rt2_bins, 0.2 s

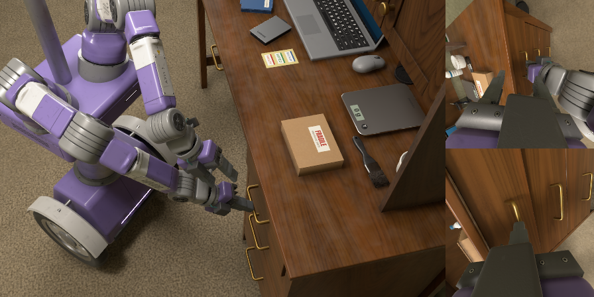R 640 -10 71, 64 49 -59, -47 -36 -81, 0. L 588 -68 252, 52 23 -82, -76 -32 -57, 59. Camera 948 -633 1300, -31 50 -81, 84 54 0

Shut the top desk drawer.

0 130 130 128 128 128 128 255 128 128 128 128 128 128 93
